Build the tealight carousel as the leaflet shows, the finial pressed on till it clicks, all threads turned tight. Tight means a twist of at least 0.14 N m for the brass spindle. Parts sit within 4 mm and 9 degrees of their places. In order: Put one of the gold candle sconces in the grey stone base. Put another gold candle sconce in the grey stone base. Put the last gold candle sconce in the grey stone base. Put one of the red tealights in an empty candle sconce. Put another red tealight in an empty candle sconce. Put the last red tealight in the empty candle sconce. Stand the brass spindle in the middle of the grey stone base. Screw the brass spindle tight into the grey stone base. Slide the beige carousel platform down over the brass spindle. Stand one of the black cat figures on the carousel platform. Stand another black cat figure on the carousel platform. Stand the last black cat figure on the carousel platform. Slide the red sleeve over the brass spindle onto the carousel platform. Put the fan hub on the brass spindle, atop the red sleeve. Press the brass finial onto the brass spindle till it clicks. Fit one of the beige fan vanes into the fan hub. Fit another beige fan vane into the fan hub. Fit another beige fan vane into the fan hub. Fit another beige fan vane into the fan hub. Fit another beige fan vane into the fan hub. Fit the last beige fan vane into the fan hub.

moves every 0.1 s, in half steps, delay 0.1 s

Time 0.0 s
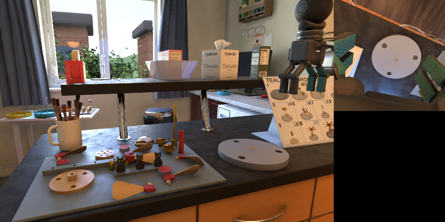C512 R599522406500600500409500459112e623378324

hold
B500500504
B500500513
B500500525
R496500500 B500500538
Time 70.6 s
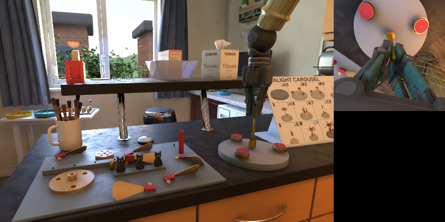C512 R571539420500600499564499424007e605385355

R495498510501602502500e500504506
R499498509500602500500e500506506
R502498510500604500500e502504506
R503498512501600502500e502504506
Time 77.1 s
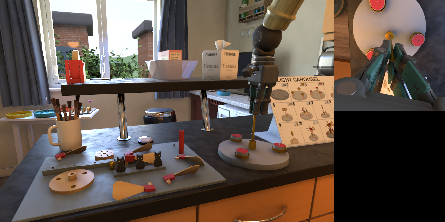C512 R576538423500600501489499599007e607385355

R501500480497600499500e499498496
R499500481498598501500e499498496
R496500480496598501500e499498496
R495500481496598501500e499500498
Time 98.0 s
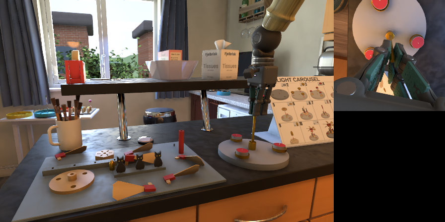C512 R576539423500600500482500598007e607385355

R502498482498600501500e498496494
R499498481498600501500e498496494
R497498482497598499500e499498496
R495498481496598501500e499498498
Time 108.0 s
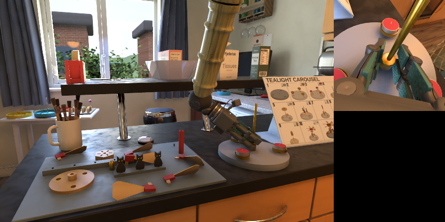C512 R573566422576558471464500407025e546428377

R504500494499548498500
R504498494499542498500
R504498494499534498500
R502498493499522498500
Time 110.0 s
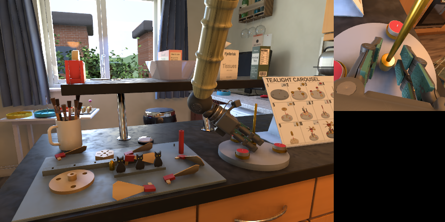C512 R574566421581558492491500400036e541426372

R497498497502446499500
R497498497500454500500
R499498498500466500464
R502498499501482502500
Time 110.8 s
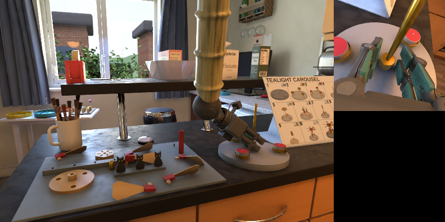C512 R574566421577558526532500405036e529422357

hold
hold
R501498497500504500500
R501498497500512500500
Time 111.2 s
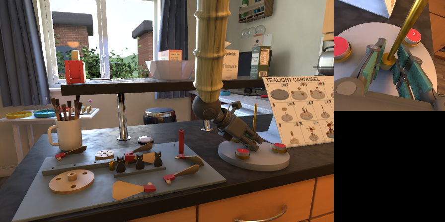C512 R573566422577558526532500405024e528422357

R501498497500524500500
R501498497500536500500
R501498497500542500500
R501498497502546499500
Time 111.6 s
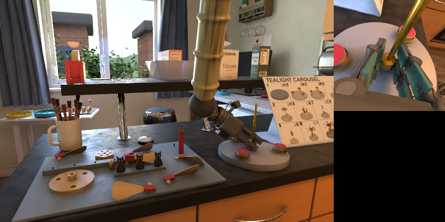C512 R573566422581558509511499401024e534423363

R503498497502546499500
R503498497502546499500
R503498497502546499500
R503498497502546499500
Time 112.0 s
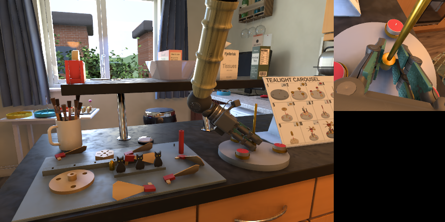C512 R573566422579558480476499403024e543427373

R503498497502546499500
R503498497501546497500
R502498495501544497500
R502498495501538497500
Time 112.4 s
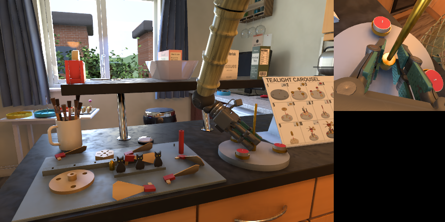C512 R573566422568557454445499417024e551431382

R502498495501528497500
R502498495501514497500
hold
hold
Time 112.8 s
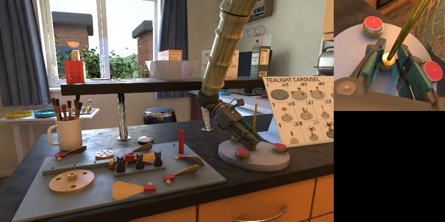C512 R573566422560557444432500427024e556434386

R502498495500500500512
hold
hold
hold
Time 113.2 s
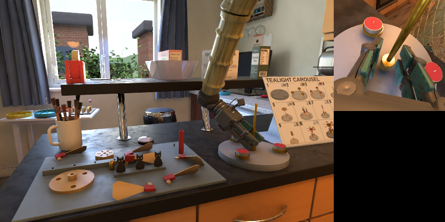C512 R574566421560557444432500427036e557434386

R499498498502496499500
R499498498500482500500e489492489
R499498496500464500500
R500496494500444500500
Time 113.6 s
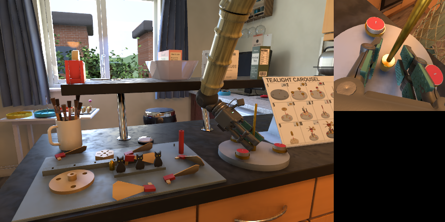C512 R574566421565557450439500421036e555433385

R498494494502432499500
R499494496502426499500
R499496498502424499500
R497498499502424499500
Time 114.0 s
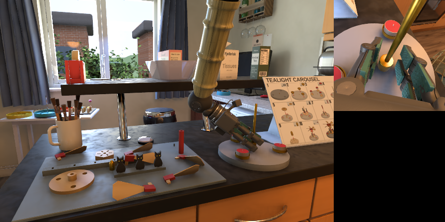C512 R574565421581557487485500401036e544427374

R497498497500424500500
R497498497500426500500
R499496498503428501500
R499498496503440501500e417508408
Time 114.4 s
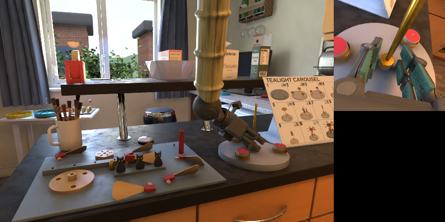C512 R574566421575557532539500408036e528421357

R498498494500456500464
R499500498498476501500
hold
R503500497500500500500
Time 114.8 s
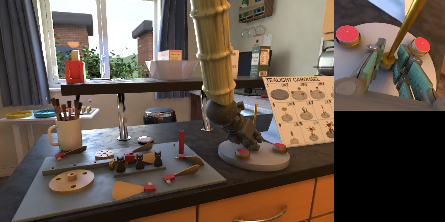C512 R573565421563558551563500422024e515424342

R503500497500504500500
R504500499500514500500
R504500499500526500500
R504500499500540500500
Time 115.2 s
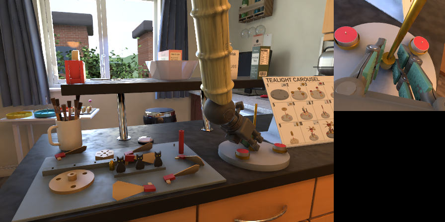C512 R573565421567558547557500418024e517423343

R506500498500548500500
R506500498501550502500
R506500498503552501500
R506500498502552499500
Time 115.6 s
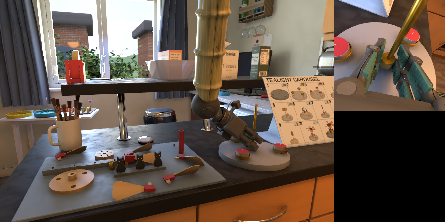C512 R573565421579558520526499403024e530421358

R506500498500552500500
R507500497502552499500
R507500495502552499500
R507500495501552497500
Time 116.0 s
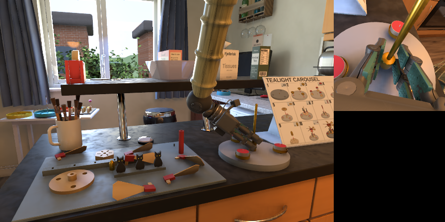C512 R573565421581558489487499401024e541424370

R507500495499550498500
R506500493499542498500
R508500493499530498500
R506500493501516497500
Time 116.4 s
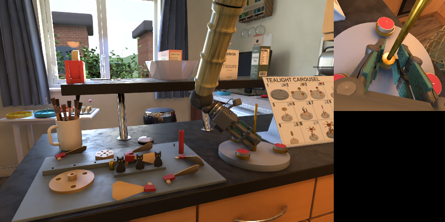C512 R573565421573558463455499411024e549429379

hold
hold
R506498493498502501511
hold
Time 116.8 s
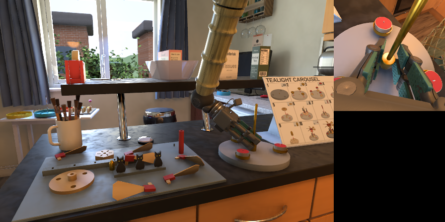C512 R573565421571558460451500413024e550430380

R506500493499500498500
hold
R497498499500496500500
R499498498500482500500
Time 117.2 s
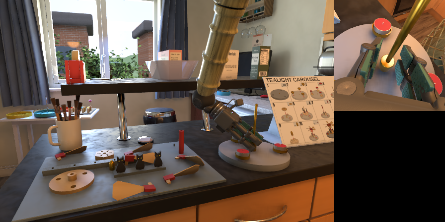C512 R574565421572557460452500412036e551430381

R501498497500464500500
R500498496502444499500
R498496494502428499500
R496496495502422499500
